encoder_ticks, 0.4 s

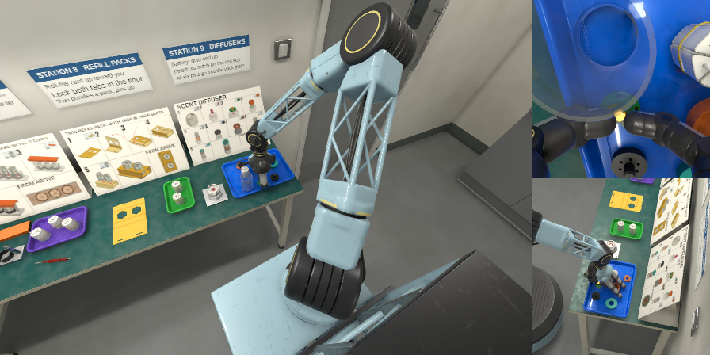R joints 50 48 45 123 121 -38 -126, 570 -121 17, -4 1 -100, 96 -28 -4, 6, tips 0 -17 158, 30 121 160, 0 12 160, -30 124 157. Torso joints 501. Camera 6 167 845, 54 -30 -79, -49 -87 0
2621,2596,2563,3443,3420,1613,615,6,0,-17,158,30,121,160,0,12,160,-30,124,157,501

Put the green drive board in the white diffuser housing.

2624,2593,2567,3444,3424,1611,612,0,0,-15,157,30,119,161,0,8,158,-30,117,163,500
